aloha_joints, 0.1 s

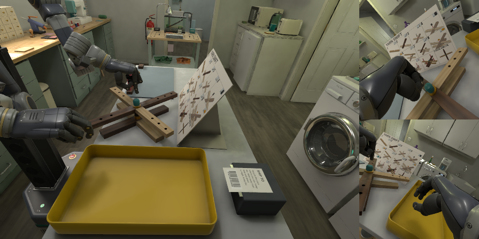R joints 18 11 45 108 58 -100 -51, 386 -355 953, 39 34 -86, 88 13 45, 12, tips 15 33 124, 24 60 126, 6 60 125, -10 40 66, -21 39 60. L joints -33 29 -25 90 -36 -88 62, 475 -85 950, 33 -3 -94, -93 -19 -32, 0, tips 24 -46 83, 17 -51 126, 6 -43 78, -10 -40 67, -24 -38 63. Torso joints 602. Base. Camera 615 -716 1276, 6 81 -58, 100 -2 6
[-0.576, 0.509, -0.437, 1.562, -0.631, -1.537, 1.089, 0.00, 0.024, -0.046, 0.083, 0.017, -0.051, 0.126, 0.006, -0.043, 0.078, -0.010, -0.040, 0.067, -0.024, -0.038, 0.063, 0.314, 0.188, 0.792, 1.878, 1.013, -1.740, -0.882, 0.13, 0.015, 0.033, 0.124, 0.024, 0.060, 0.126, 0.006, 0.060, 0.125, -0.010, 0.040, 0.066, -0.021, 0.039, 0.060, 0.602, 0.000, 0.000, 0.000]

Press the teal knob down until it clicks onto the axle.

[-0.577, 0.500, -0.439, 1.555, -0.635, -1.526, 1.100, 0.00, 0.022, -0.045, 0.082, 0.017, -0.049, 0.125, 0.006, -0.043, 0.074, -0.010, -0.040, 0.066, -0.022, -0.039, 0.059, 0.314, 0.189, 0.792, 1.878, 1.013, -1.740, -0.882, 0.13, 0.015, 0.033, 0.124, 0.023, 0.060, 0.125, 0.006, 0.060, 0.125, -0.010, 0.040, 0.067, -0.021, 0.039, 0.060, 0.602, 0.000, 0.000, 0.000]
